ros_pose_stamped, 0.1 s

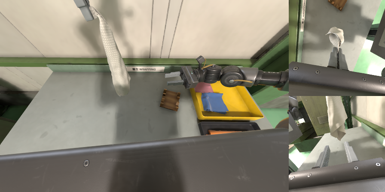R 429 -154 243, -1 100 -7, 100 1 -1, 40. L 445 111 503, -6 -17 -98, -100 7 5, 2. Base. Head -5 58. Camera 119 -6 602, 53 -5 -85, -9 -100 0
right_pose: {position: {x: 0.4291, y: -0.1540, z: 0.2428}, orientation: {x: -0.516, y: -0.519, z: -0.477, w: 0.487}}
right_gripper: {position: 0.0404}
left_pose: {position: {x: 0.4449, y: 0.1105, z: 0.5032}, orientation: {x: 0.680, y: -0.728, z: 0.041, w: 0.079}}
left_gripper: {position: 0.0020}
base: {forward: 0.0000, left: 0.0000, turn_left: 0.000}
head: {pan: -0.089, tilt: 1.012}

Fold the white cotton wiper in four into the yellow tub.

right_pose: {position: {x: 0.4341, y: -0.1485, z: 0.2456}, orientation: {x: -0.495, y: -0.538, z: -0.458, w: 0.507}}
left_pose: {position: {x: 0.4438, y: 0.1033, z: 0.5036}, orientation: {x: 0.627, y: -0.774, z: 0.036, w: 0.081}}
left_gripper: {position: 0.0004}
head: {pan: -0.090, tilt: 1.011}
